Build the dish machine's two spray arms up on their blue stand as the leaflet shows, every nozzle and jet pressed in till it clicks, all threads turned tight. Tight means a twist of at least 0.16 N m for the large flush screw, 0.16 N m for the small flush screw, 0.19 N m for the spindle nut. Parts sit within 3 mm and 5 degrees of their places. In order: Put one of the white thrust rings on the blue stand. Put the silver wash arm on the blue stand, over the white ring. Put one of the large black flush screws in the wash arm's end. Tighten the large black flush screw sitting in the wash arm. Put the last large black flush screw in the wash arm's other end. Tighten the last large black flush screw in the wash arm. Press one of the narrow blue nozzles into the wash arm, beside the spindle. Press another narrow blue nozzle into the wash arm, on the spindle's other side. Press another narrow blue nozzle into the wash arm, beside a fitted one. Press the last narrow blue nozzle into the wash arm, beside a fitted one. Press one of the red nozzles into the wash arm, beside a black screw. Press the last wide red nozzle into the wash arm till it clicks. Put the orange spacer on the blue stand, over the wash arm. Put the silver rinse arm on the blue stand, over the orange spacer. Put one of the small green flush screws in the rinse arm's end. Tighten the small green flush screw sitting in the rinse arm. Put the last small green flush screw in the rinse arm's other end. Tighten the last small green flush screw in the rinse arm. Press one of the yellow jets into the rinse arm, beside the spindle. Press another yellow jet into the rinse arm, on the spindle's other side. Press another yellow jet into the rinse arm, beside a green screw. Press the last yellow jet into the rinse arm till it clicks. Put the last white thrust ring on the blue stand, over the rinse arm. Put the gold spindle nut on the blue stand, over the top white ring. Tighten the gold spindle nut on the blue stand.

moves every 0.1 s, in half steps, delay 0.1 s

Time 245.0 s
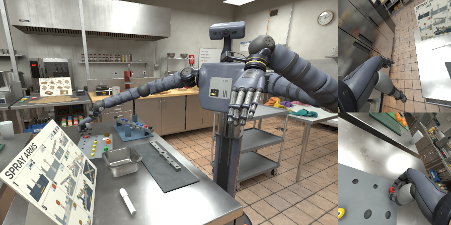C515 R366616530501600500400501499009t515529624i515561625m507543574r490540566l478539559e458547569 L552538379500600500560500580096t515512623i521394624m504394625r487393622l472396602e638529398

Rt502515496i503486495
Ri502487495m500500497r500500497
Rt501515496i502486495m500500497r500500497l501501497
Rm500500497
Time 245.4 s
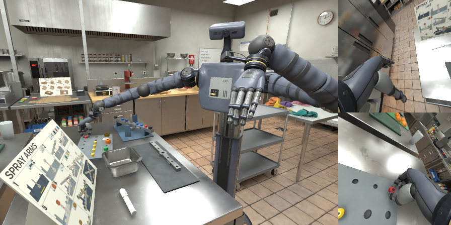C515 R366616530501600500400501499006t516530624i516560625m507544570r490540561l479539555e458547569 L552538379500600500560500580096t515512623i521394624m504394625r487393622l472396602e638529398

R500496500m500500497r500500497
R502476503m500500497r500500497l500500498
R504450509
R520438532500498500500m500500497r500501498l500500498
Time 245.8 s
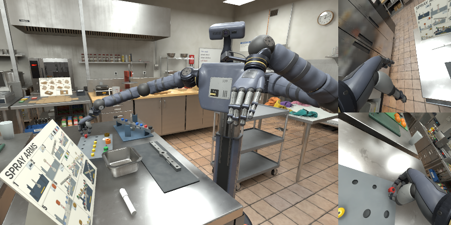C515 R366611531501600500400501499006t516530624i516560625m507544567r490540559l479540553e458544572 L552538379500600500560500580096t515512623i521394624m504394625r487393622l472396602e638529398

R538438559500494500500
R550444575500494500500m500500497r500501499l500501499
R556452583499494498500
R558464586499494498500m500501498r499501499l500501499
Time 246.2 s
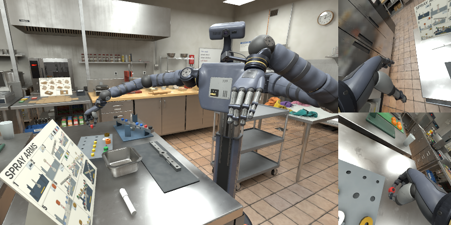C515 R375599547500600501400500495006t516530624i516560625m507544564r491541557l479540552e464528591 L552538379500600500560500580096t515512623i521394624m504394625r487393622l472396602e638529398

R559474588499492498500
R560486590499492498500
R563494593499494498500r500501499l500501499
R563498593499494498500e544428525
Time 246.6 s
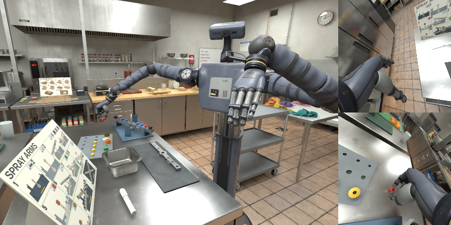C515 R388595566500600500401500490007t516530624i516560625m507545563r490542557l478541551e473506600 L552538379500600500560500580096t515512623i521394624m504394625r487393622l472396602e638529398

R561498594499492498500e544444525
R560498592499492498500e546460527
R557498589502494499500e551480535
R551500577502494499500
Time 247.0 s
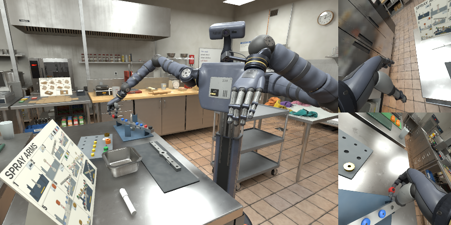C515 R400595587501600501401501484007t516530624i516560625m507545563r490542556l478542551e483496607 L552538379500600500560500580096t515512623i521394624m504394625r487393622l472396602e638529398

R541500559
R524500534
R508500511500498500500
hold
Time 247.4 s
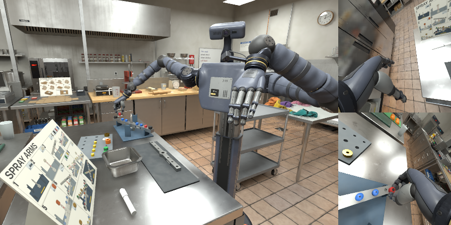C515 R405595596501600500402501482007t516530624i516560625m507545563r490542556l478542551e491498613 L552538379500600500560500580096t515512623i521394624m504394625r487393622l472396602e638529398

hold
R500500500
R500502500
R499506498
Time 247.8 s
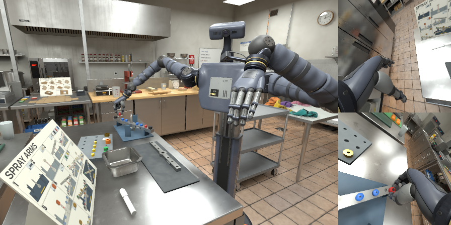C515 R405595596501600500402501482007t516530624i516560625m507545563r490542556l478542551e491498613 L552538379500600500560500580096t515512623i521394624m504394625r487393622l472396602e638529398

R498510497
R497510495
R497510495
R497508495
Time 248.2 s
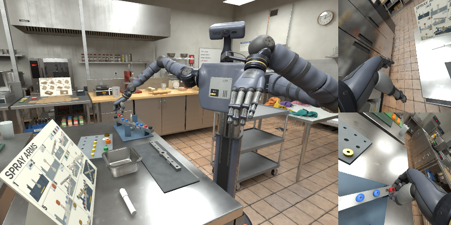C515 R404597595501600500402501482007t516530624i516560625m507545563r490542556l478542551e489499612 L552538379500600500560500580096t515512623i521394624m504394625r487393622l472396602e638529398

R498508497
R498508497
R499510498
R499510498
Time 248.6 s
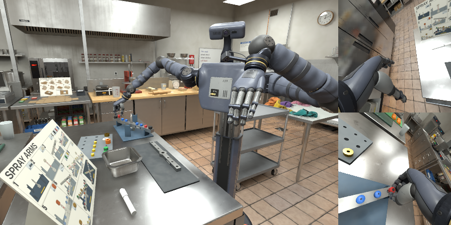C515 R404599594501600500402501482007t516530624i516560625m507545563r490542556l478542551e487500611 L552538379500600500560500580096t515512623i521394624m504394625r487393622l472396602e638529398

R500510500
R500510500
R500510500
R500510500
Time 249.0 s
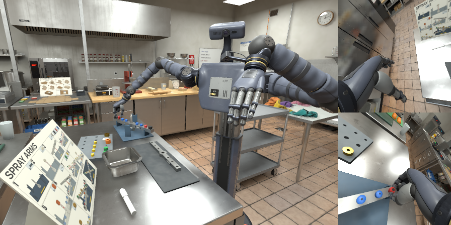C515 R404601594501600500402501482007t515530624i516560625m507545563r490542556l478542551e486501611 L552538379500600500560500580096t515512623i521394624m504394625r487393622l472396602e638529398

R500508500
hold
hold
Rt502517495i502485495r500501500
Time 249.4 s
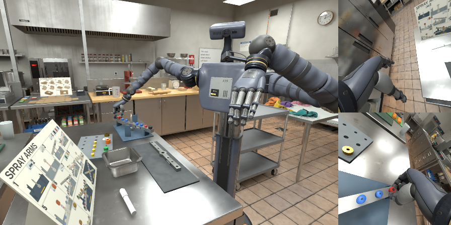C515 R404602594500600500402500482007t515530624i516559625m507545563r490542556l478542551e486501611 L552538379500600500560500580096t515512623i521394624m504394625r487393622l472396602e638529398

Rt503525491i504478491
R500508500t503525490i504477490
R500512500t503526490i504476490
R502514499i503475489
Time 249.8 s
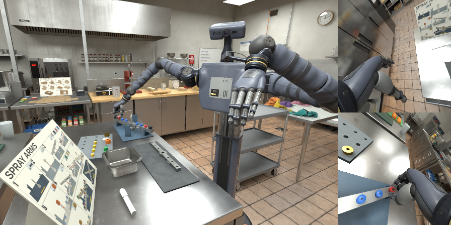C515 R404602594500600500402500482005t515532623i520560625m507545563r490543556l478542551e486502611 L552538379500600500560500580096t515512623i521394624m504394625r487393622l472396602e638529398

R500516497
R500518497t506523491i501474488
R501520502
R500522503t508524491i505475490
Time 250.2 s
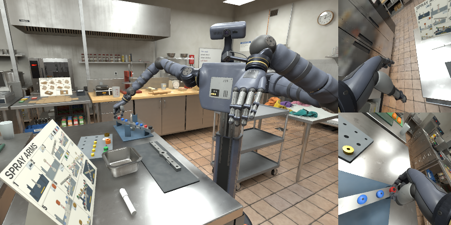C515 R404603594500600500402500482005t514532623i516560625m507545563r490543556l478542551e485502610 L553538379500600500560500580096t515512623i521394624m504394625r487393622l472396602e638529398

R500524503
R500524500
R502526499500500497500
R500530500t502525491i505475489
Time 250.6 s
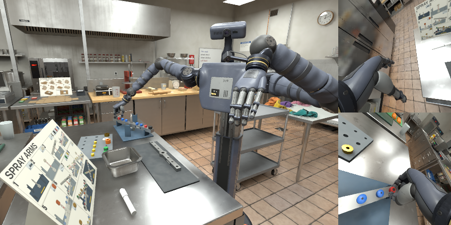C515 R404604594499600500402499482006t516531624i515560625m507545562r490543556l478542551e485503610 L553538379500600500560500580096t515512623i521394624m504394625r487393622l472396602e638529398

hold
hold
hold
R492506503500500500500
hold
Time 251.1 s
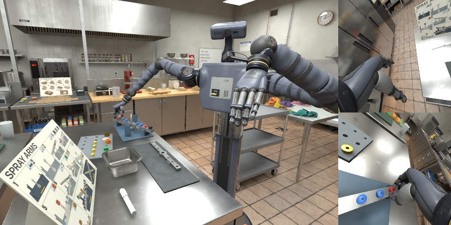C515 R404604594499600500402499482006t515531624i516559625m507545562r490543556l478542551e485502610 L553538379500600500560500580096t515512623i521394624m504394625r487393622l472396602e638529398

hold
R498508501
hold
hold
R497502502
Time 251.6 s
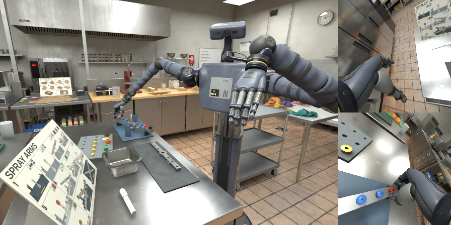C515 R404604594499600500402499483006t515530624i516558625m507545562r490543556l478542551e485502610 L553538379500600500560500580096t515512623i521394624m504394625r487393622l472396602e638529398

hold
hold
hold
R498502501
hold
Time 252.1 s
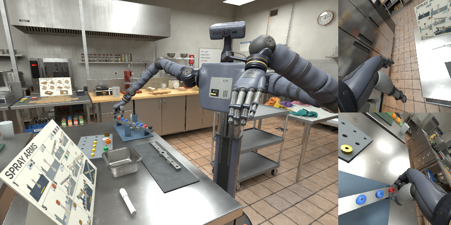C515 R404604594499600500402499482006t515530624i516558625m507545562r490543556l478542551e485502610 L553538379500600500560500580096t515512623i521394624m504394625r487393622l472396602e638529398

hold
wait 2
R502516499500500497500t501515495i502487495
R503530498499502496500t500501500i500499500
R504532499t500498500i500501500
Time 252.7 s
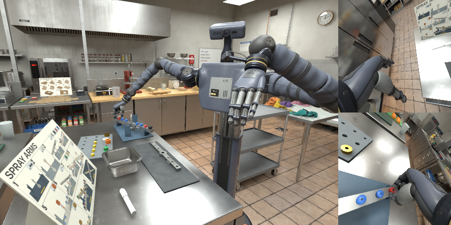C515 R404604594499600500401499483007t515530624i516559625m507545562r490543556l478542551e484502610 L553538379500600500560500580096t515512623i521394624m504394625r487393622l472396602e638529398

R504530499500502497500t501497500i500503500
R502530499501502494500t501496500i500503500
R502528499501502494500t501493501i500507501m500500502r500499502l500499501
R502510499t501493501i499509501m500499505r500497503l500498504
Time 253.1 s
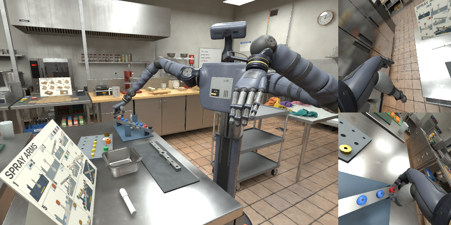C515 R404604594500600500401500485009t514529623i516560624m507545563r490543556l478542551e483501608 L553538379500600500560500580096t515512623i521394624m504394625r487393622l472396602e638529398

R504492499500496497500t501492502i499511502m500499504r500498506l501498506
R500470500i499510501m499499507r500500504l500500504
R500454500500496500500t500501500i499503500r500500503l500500502
R504466499t500504500i500499500m500500506r500500502l500500502
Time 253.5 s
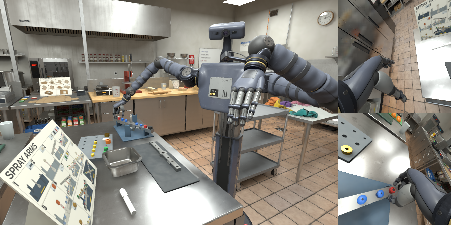C515 R404599594501600501401501483021t515521625i515572626m506543570r490541562l478540556e487499611 L552538379500600500560500580096t515512623i521394624m504394625r487393622l472396602e638529398

R503486498i500497500m500500502r500500502
Rm500500502r500500502
Rm500500502r500500502l500500502
Rr500500502
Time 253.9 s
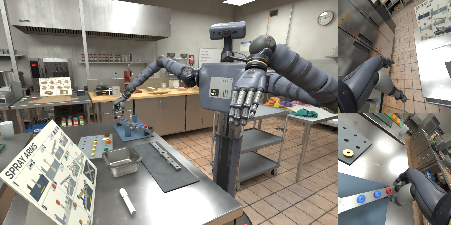C515 R404597594501600501402501482016t515525625i515569626m506543573r490541564l478540558e488499611 L552538379500600500560500580096t515512623i521394624m504394625r487393622l472396602e638529398

Rr500500502l501500501
Rt500499500i500501500
Rt499491502i501510502m499501510
Rt499478502i503523502m498515535
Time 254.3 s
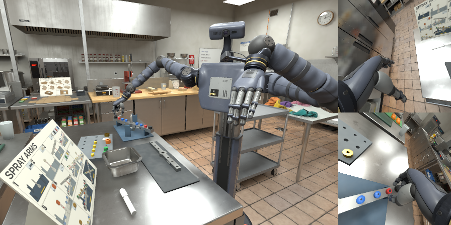C515 R404597594501600501402501482019t515523625i515571626m506543576r490541566l479540559e488499611 L552538379500600500560500580096t515512623i521394624m504394625r487393622l472396602e638529398

Rt500469499i506530499m497543548
Rt501471497i506523498m499558540l500499501
Ri506516497m502544518r500499500
Rt500491498m503525502
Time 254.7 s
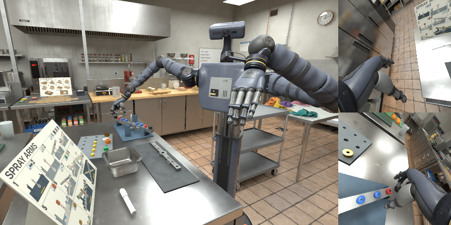C515 R404597594501600501402501482093t515491624i522603625m504595626r490541566l479539560e488499611 L552538379500600500560500580096t515512623i521394624m504394625r487393622l472396602e638529398

Rm502511499
hold
hold
R501488477500496500500t500506502i500494501m500493500
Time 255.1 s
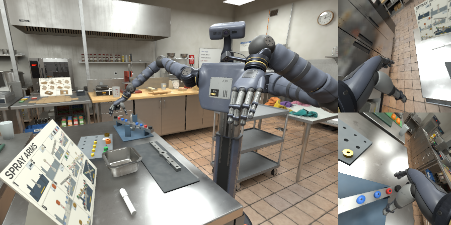C515 R404597594501600501402501482096t515488623i524604625m507606625r490540566l479539560e488499611 L552538379500600500560500580096t515512623i521394624m504394625r487393622l472396602e638529398

R502476450500492500500t500512502i500488501m500488500
R504470426500488500500t500511501m500488500
R506468411500484500500t500512500m500488500
R506478401500484500500t500509499i500494499m500488500
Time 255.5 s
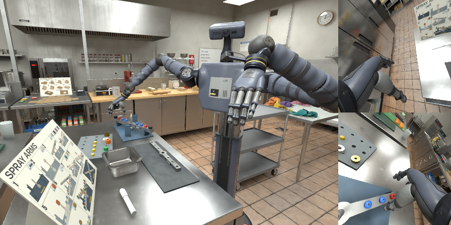C515 R405592582501600501403501475079t515499625i523592626m506594625r490540566l479539560e486492607 L552538379500600500560500580096t515512623i521394624m504394625r487393622l472396602e638529398

R505490396499484498500t500511500i500491499m500488500
R506498393499482498500t500512500i500490500m500488500
R506500393500482500500t500512500i500489500m500495500
R506506393498482501500t500509500i500495500m500495500
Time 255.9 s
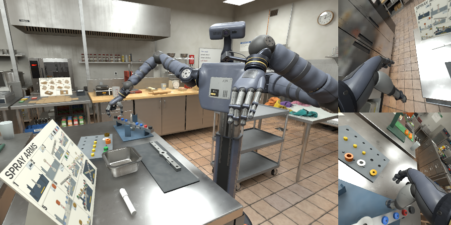C515 R407590559501600501407501463054t515512625i523583626m506579625r490540566l479539560e481493603 L552538379500600500560500580096t515512623i521394624m504394625r487393622l472396602e638529398

R507512395498482501500t500502500i500495500m500496500
R507524398500484500500t500498500i500499500m500499500
R503534400500484500500t500505499i500495499m500497499r500500499l500500499
R504542404499484498500t500502500i500498500m500499500r500501500l500501500
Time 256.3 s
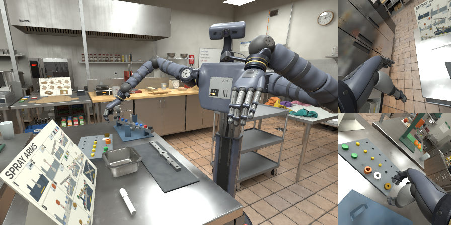C515 R410595533501600501413501450045t515517624i523577625m506576625r490540566l479539560e473506600 L552538379500600500560500580096t515512623i521394624m504394625r487393622l472396602e638529398

R506546411497484500500t500506499i500497499m500496499r500500499l500500499
R506542425498488501500t500499500i500501500m500501500r500500501l501500500
R503534442501490502500i501500500m500501500
R503518466i500501501
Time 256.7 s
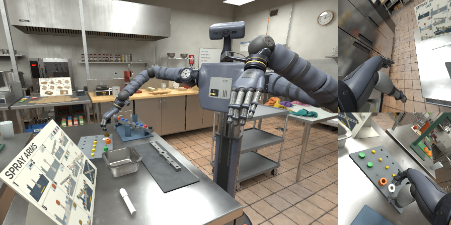C515 R411603518501600501418501442039t515520624i523575625m506574625r490540566l479539559e466521594 L552538379500600500560500580096t515512623i521394624m504394625r487393622l472396602e638529398

R502506489
hold
hold
hold
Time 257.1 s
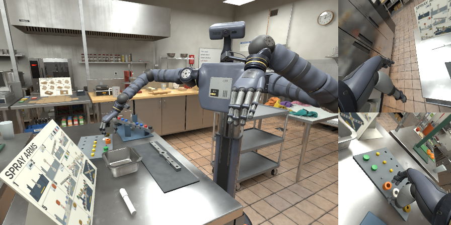C515 R411605515501600501419501441041t515519624i523575626m506575625r490540566l479539559e466523594 L552538379500600500560500580096t515512623i521394624m504394625r487393622l472396602e638529398

R492510489
R484522477
R484532477
R487538485
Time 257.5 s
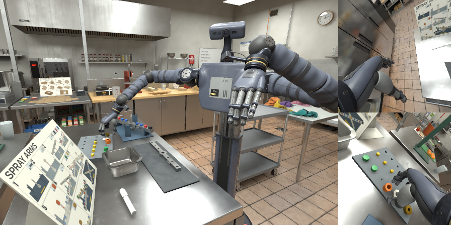C515 R409608512501600501419501441042t515519624i523575626m506575625r490540566l479539559e464529591 L552538379500600500560500580096t515512623i521394624m504394625r487393622l472396602e638529398

R494536492
R499528498498500501500
R501516502
hold
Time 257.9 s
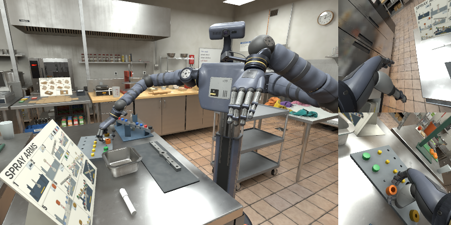C515 R408615511501600500419501441042t515519624i523575626m506575625r490540566l479539559e464533589 L552538379500600500560500580096t515512623i521394624m504394625r487393622l472396602e638529398

hold
hold
R500498497t500505500i500494499m500496500
hold
Ri500494499m500495500
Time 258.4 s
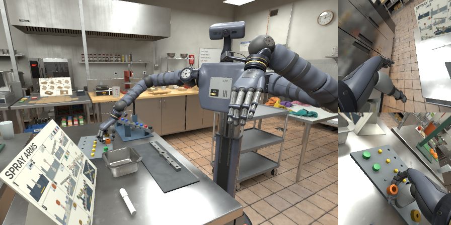C515 R408615511501600500419501441035t515522624i523571625m506572625r490540566l479539559e464533589 L552538379500600500560500580096t515512623i521394624m504394625r487393622l472396602e638529398

Rt500503500i500496500m500496500
Rt500503500m500496500
Ri500497500m500496500
Rt500503500i500496500m500496500
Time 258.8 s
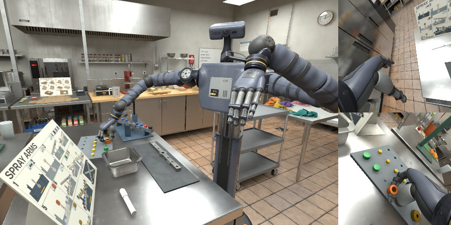C515 R408615511501600500419501441027t515525624i523567625m506568625r490540566l479539559e464533589 L552538379500600500560500580096t515512623i521394624m504394625r487393622l472396602e638529398

Rt500503500m500496500
Rt500501500i500501500m500496500
Rt500499500m500495500
Rt500503500i500498500m500499500
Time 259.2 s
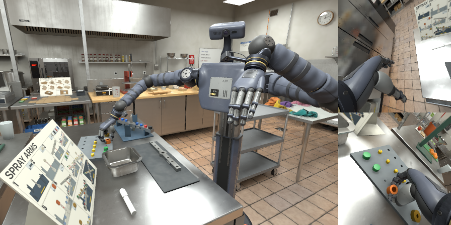C515 R408615510501600500419501441025t515525624i524566625m506564626r490540566l479539559e464533589 L552538379500600500560500580096t515512623i521394624m504394625r487393622l472396602e638529398

Rt501510498i500495499m500498498r500500498l500500498
Rt500509499i500496500m500500499r500500497l500500497
Rt500507498m500498499
Rt501507498i499496499m500497499r500500497l500500497
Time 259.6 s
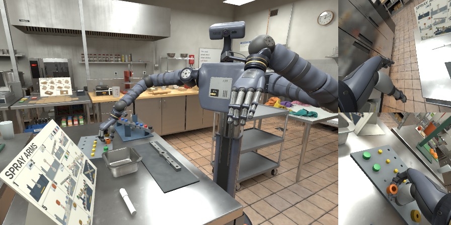C515 R408615511501600500419501441022t515528624i524566626m506564625r490540563l479539557e464533589 L552538379500600500560500580096t515512623i521394624m504394625r487393622l472396602e638529398

Rt501508498i499494499m500496499r500500497
Ri499494498l501501498
Rt501510498i499493498m500495498r500500497l501501498
Rl500501498
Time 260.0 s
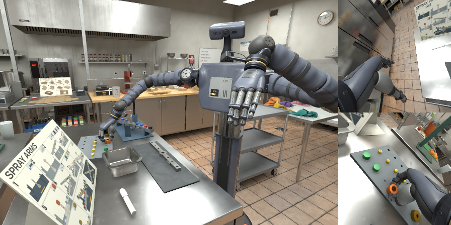C515 R408615511501600500419501441022t515527624i524565625m507564625r491540561l479540554e464533589 L552538379500600500560500580096t515512623i521394624m504394625r487393622l472396602e638529398

R500496500t501511497r500500497l500500498
R501472502500502500500l500500498
R503448508500504500500t502512497r499501498l500501498
R515442529500516500500
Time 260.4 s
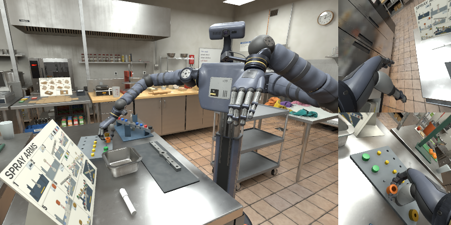C515 R409608512501600500417501444021t515528624i524565625m507563625r490540557l479541552e464530590 L552538379500600500560500580096t515512623i521394624m504394625r487393622l472396602e638529398

R528446551500528500500i499493498
R534450562500534500500t502513497m499495498r500501499l500501499
R533454565502536499500t502514496i499492498
R533456565502538499500r500502499e533434526
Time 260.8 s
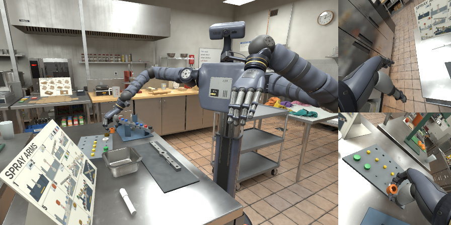C515 R415597526501600500406501467021t515528624i524565625m506563624r490541556l478542551e469513597 L552538379500600500560500580096t515512623i521394624m504394625r487393622l472396602e638529398

R532458563502538499500e536440526
R532458563500536500500e539442524
R531458566500536500500
R534460566500536497500
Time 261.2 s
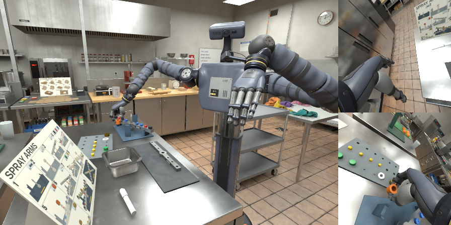C515 R422588540500600500400500495021t515528624i524565626m506563625r490542556l478542551e478500603 L552538379500600500560500580096t515512623i521394624m504394625r487393622l472396602e638529398

R533462565500536497500
R532468563502538499500
R532472563502538499500
R532478563502536499500
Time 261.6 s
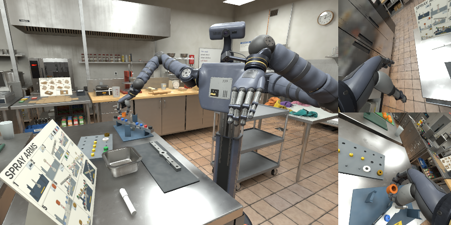C515 R428581555501600500403501523021t515528624i524565626m506563625r490542556l478542551e487490607 L552538379500600500560500580096t515512623i521394624m504394625r487393622l472396602e638529398

R533484565502536499500
R533490565500536500500
R531496561500534500500
R527498552502530499500
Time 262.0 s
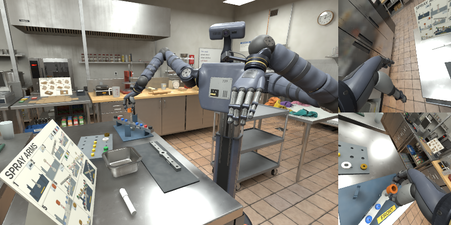C515 R434579567500600500411500545021t515528624i524565626m506563625r490542556l478542551e495484609 L552538379500600500560500580096t515512623i521394624m504394625r487393622l472396602e638529398

R521500541502524499500
R512500524502514499500
R503500508
hold
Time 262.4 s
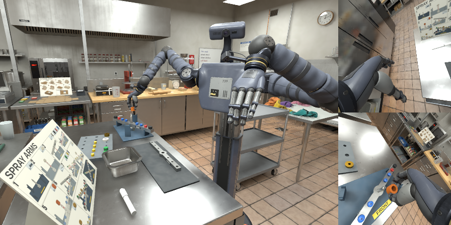C515 R437579573501600500417501555021t515528624i524565626m506563625r490542556l478542551e498482609 L552538379500600500560500580096t515512623i521394624m504394625r487393622l472396602e638529398

hold
R493506497498500501500t501513497i498491497m500495499
R489514495498500504500
R487518495
